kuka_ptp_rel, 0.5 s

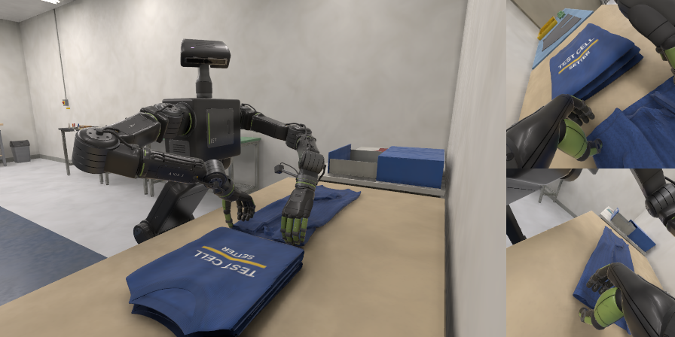R joints 62 73 -90 129 98 -41 -48, 281 -160 839, -1 11 -99, 0 99 11, 39, tips 15 20 124, 21 74 126, 4 74 125, -12 75 122, -28 76 109. L joints 77 -4 -92 58 96 -55 -34, 484 -153 834, 0 11 -99, 0 99 11, 39, tips 15 -20 124, 21 -74 126, 4 -74 126, -12 -75 122, -27 -76 109. Torso joints 403. Base. Camera 814 -888 1202, -53 82 -21, 84 54 0

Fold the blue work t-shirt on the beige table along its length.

R: PTP_REL {A1 -0.94, A2 0.24, A3 -0.25, A4 -0.58, A5 0.40, A6 1.30, A7 -1.41}
R: GRIP(38.6)
L: PTP_REL {A1 -0.51, A2 -0.62, A3 -0.15, A4 -1.12, A5 -0.19, A6 -0.12, A7 -0.50}
L: GRIP(38.8)
